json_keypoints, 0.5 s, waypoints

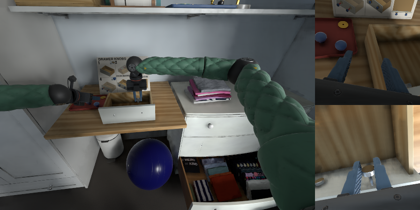R 798 -81 121, 0 0 -100, -15 -99 0, 22. L 834 174 150, 73 -38 -57, -46 -89 0, 54. Base. Camera 148 -22 533, 78 -22 -58, -27 -96 0
{"right": {"points": [798.7, -81.1, 241.3, 801.4, -59.9, 121.4, 794.9, -101.8, 121.3]}, "left": {"points": [747.1, 220.2, 218.7, 816.9, 141.4, 150.2, 851.4, 207.3, 149.8]}, "base": [0.0, 0.0, 0.000]}

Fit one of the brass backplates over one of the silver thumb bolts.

{"right": {"points": [793.2, -98.8, 191.0, 794.0, -88.7, 71.0, 790.9, -108.8, 71.0]}, "left": {"points": [852.2, 258.6, 239.2, 897.2, 195.4, 140.4, 926.4, 263.8, 137.9]}}
